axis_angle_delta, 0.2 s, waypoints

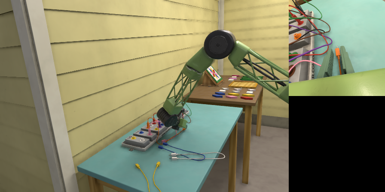R 869 -110 842, -6 -82 -57, -100 7 -1, 22. Base. Camera 356 1053 1400, 55 -80 -26, -83 -55 -8

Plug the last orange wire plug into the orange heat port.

position: 0.0 -0.6 -1.3; rotation: 0.30 0.37 -0.88 0.3
